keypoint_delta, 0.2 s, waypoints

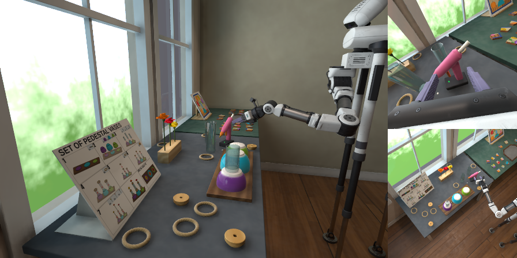R 267 311 1355, -66 48 58, 68 6 73, 69. Base. Camera 1255, 0 26 97, 100 0 0

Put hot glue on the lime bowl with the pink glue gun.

R510567497482457500472452509 B500500500
